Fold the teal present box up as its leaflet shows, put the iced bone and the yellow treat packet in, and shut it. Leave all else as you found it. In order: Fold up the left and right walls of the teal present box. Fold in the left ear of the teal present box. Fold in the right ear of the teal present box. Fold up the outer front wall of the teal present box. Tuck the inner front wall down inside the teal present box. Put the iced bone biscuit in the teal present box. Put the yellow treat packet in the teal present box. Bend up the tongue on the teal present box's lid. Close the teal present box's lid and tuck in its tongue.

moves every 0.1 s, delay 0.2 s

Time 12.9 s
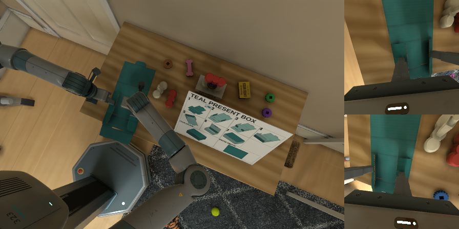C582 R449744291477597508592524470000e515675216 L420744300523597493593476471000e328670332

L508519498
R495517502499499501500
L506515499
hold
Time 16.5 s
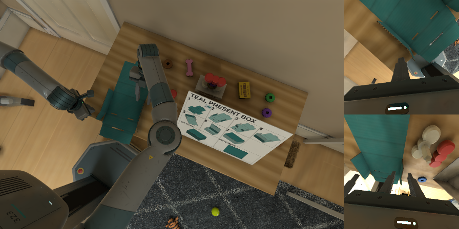C582 R460732299481585450595503470044e492658251 L395741289500600500554500416000e328663335

R501517498 L501502498501507500500
R502531495 L501503496501514500500
R501538492 L501504493502519500500e500495502
R500533494 L501504493502521500500
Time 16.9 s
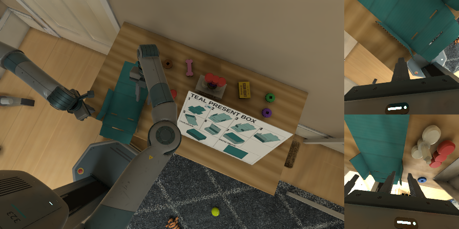C582 R460734298482585450595503470044e492658251 L395741289500600501551500414000e328663334

R498522496 L501504493502521500500
R497512499500500500496 L501503494502521500500
R496505501 L502504494502521501500
R496503502500500500480 L503504494502522501500
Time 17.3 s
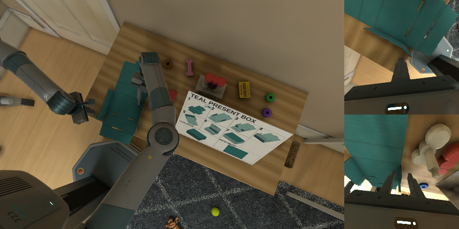C582 R460744296481585450595503470042e490664250 L395742286501600503529502404000e331662335

L505505494502522501500
R500502501500500500480 L507504495502522500500
L508505497503521500500
L510505498503521500500
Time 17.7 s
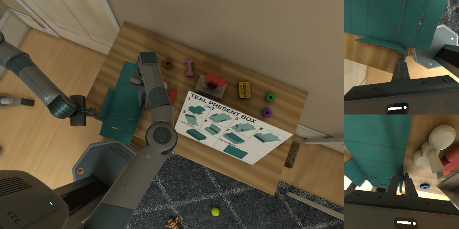C582 R458744297482585450595503470006e489664250 L396743284501600505504505400000e335662335

R501503500 L511505499503521501500
R501504500 L513506498502520501500
L520509490502514501500e521502498
L528513482503508500500e532511493
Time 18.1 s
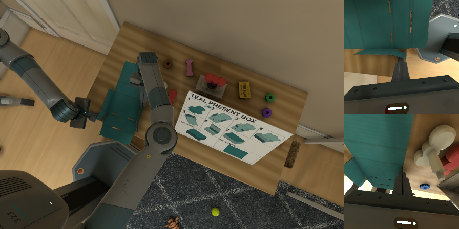C582 R458744297482585450595503470002e489664250 L398744284502600508483508402000e339661336

L534514482504503499500
L536512488505501499500
R501504500500500500500 L535508501506500498500
L534504511507500497500
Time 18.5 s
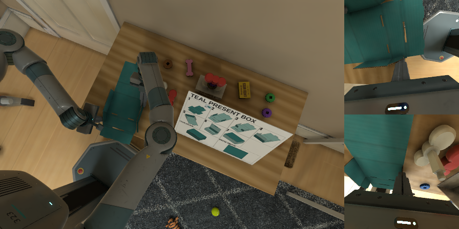C582 R458744297482585450595503470002e489664251 L407748279503599511470512405000e351664333

L529501519508500497500
L522499523509500497500
L514499526509500497500
L507499527509500497500
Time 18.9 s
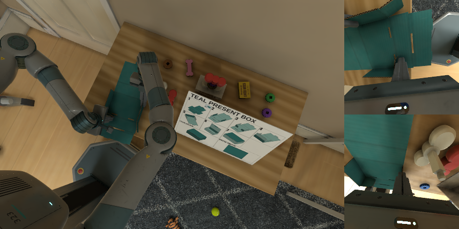C582 R458744297482585450595502470002e488664251 L416749281505598518471519406000e361666331

L501499527507500498500
L496500524505500499500e481490509
L494501518
hold
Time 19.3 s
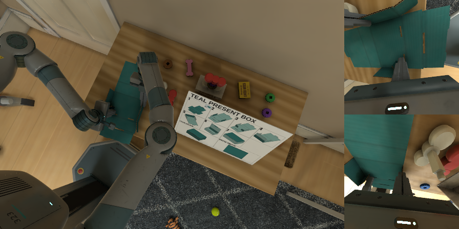C582 R458744297482585450595502470002e488664251 L419748290509596528471529409000e361664331

L505502496497500501500
L512503483493500502500
L514504473490500503500
L511503468489500503500
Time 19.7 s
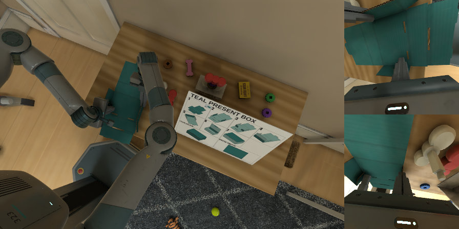C582 R458744297482585450595502470002e488664251 L418748293509595529471530409000e359662333

L509503465488500504500
L511501463489500503500
L519498459491500503500e522506491
L528494456e534505486
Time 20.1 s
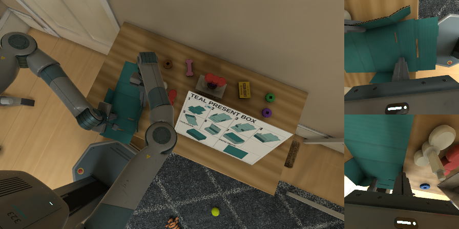C582 R458744297482585450595502470002e488664251 L422749282505599516471516406000e363664331

L536490454497500501500
L539490455
L544491460499500500500
L549493466
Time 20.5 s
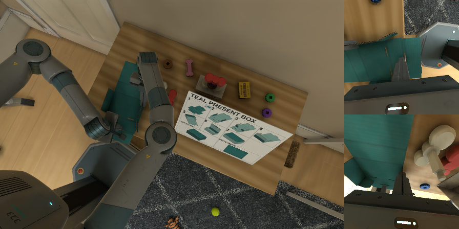C582 R458744297482585450595502470002e488664251 L431746267503600510470510405000e375666325

L554495474499500500500
L557497483
L554499500
L546500516
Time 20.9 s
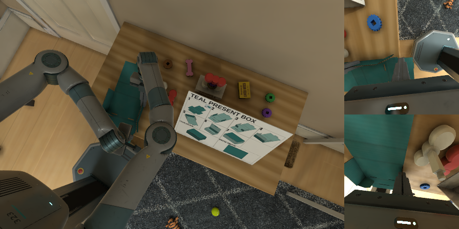C582 R458744297482585450595502470002e488664251 L446744256502600509470509405000e391668316

L523504528e495490509
L497508531
L475513523501500499500
L465516512502500499500
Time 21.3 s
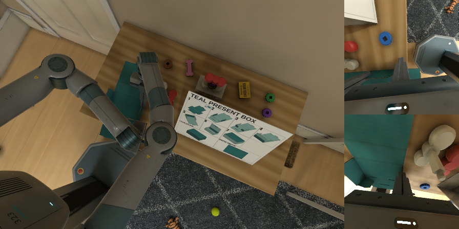C582 R458744297482585450595503470002e488664251 L459743259502600508470509405000e399666311

L464516508504500499500
L468513511505500499500
L474509521506500499500
L481504528507500498500
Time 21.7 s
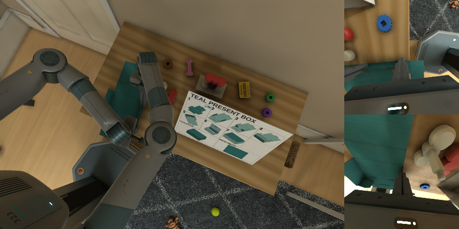C582 R458744297482585450595502470002e488664251 L448748266504599511471512405000e390667317

L489502532508500498500
L497500531509500498500
L505499528509500498500
L511499526509500498500
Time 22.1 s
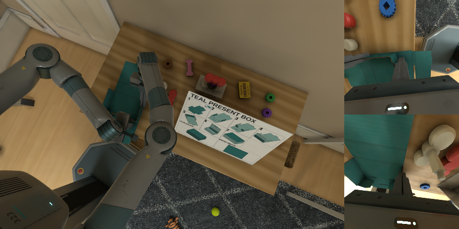C582 R458744297482585450595502469002e488664251 L442749273506598518471519406000e383667321

L516499522507500498500
L519500517505500499500e504492502
L517500511
hold
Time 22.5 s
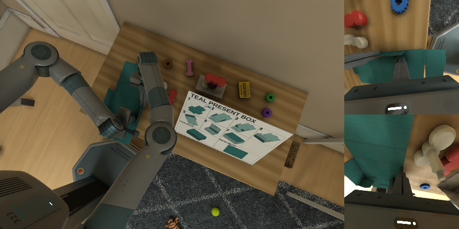C582 R458744297482585450595502470002e488664251 L445748282509596528471529409000e383665322

L497502498497500501500
L483504492493500502500
L475504485490500503500
L474504479489500503500
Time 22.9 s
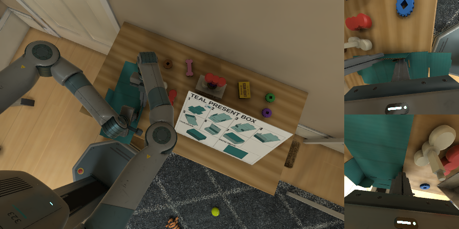C582 R458744297482585450595503470002e488664251 L447748284508596528471529409000e386663322

L475503476488500504500
L475502473488500504514
L475498466486500505512e480504507
L477494458485500505523e486504504
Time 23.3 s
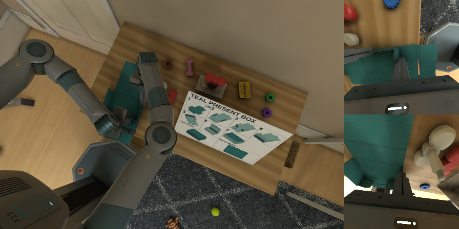C582 R458744297482585450595502470002e488664251 L438749277505599516470517406000e379665324

L483493451487500504500
L490494446489500504532
L495496444491500503500
L498498444492500503516
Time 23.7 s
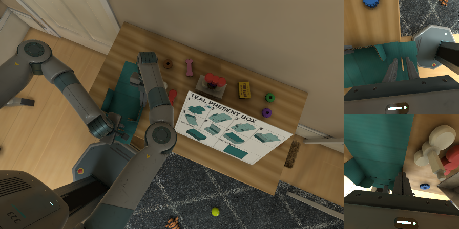C582 R458744297482585450595502470002e488664251 L430747263501600501470501405043e376667325

L499499444493500502500
L499499447493500502500
L499500462
L500500480
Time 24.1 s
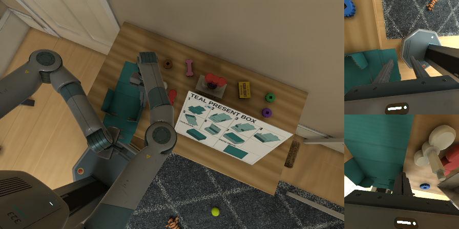C582 R458744297482585450595502470002e488664251 L429745244498600492470492405062e382673319

L501501493
hold
hold
hold
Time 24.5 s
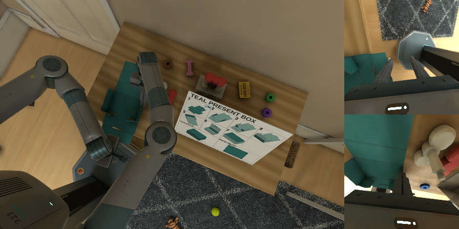C582 R458744297482585450595502470002e488664251 L428745237497599489470488405062e386676314

hold
R501497499 L502508502
R501490499 L502513503
R502485500 L502515504
R502485500 L503512505
L503507506
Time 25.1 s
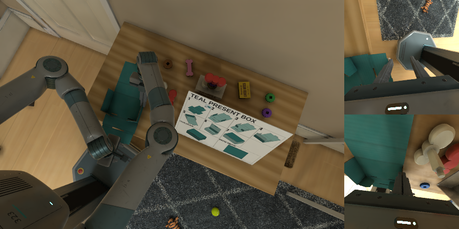C582 R458743296482585450595502470002e489664250 L429747237497599489470488405062e385677314

R501498500 L504502507
R501505500 L504498508
R501510500 L504494509
R500514499 L506488515503500499500
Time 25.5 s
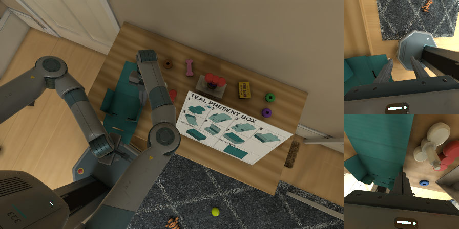C582 R459739297482585450595502470002e491662250 L429749239497599488470488405061e384678315

R499516498 L509484523507500498500
R499515497 L512489532514500496500
R498513496 L513498537519500494500
R499508495 L513503537523500493500e514485500
